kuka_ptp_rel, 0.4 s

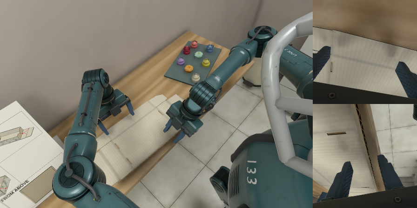R joints 80 35 -91 126 -116 65 6, 370 -3 853, 23 41 -88, -97 7 -22, 43. L joints 87 13 -90 57 94 -95 40, 553 92 858, -16 1 -99, -6 -100 0, 110. Torso joints 315. Base. Camera 142 222 1477, 47 -37 -80, -70 -70 -9

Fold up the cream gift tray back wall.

R: PTP_REL {A1 -0.03, A2 0.18, A3 0.05, A4 -0.50, A5 0.25, A6 -0.25, A7 -0.67}
R: GRIP(0.3)
L: PTP_REL {A1 -0.50, A2 -0.24, A3 -0.09, A4 -0.08, A5 -0.29, A6 0.45, A7 0.13}
